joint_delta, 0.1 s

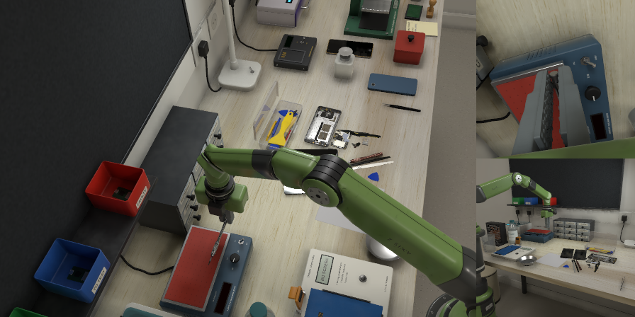R joints -29 64 55 -20 72 -125, 488 268 109, 0 0 -100, -72 -69 0, 9. Camera -92 434 1101, 58 -22 -78, -46 -88 -9

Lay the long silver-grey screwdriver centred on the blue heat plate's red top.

R459564388480559496491
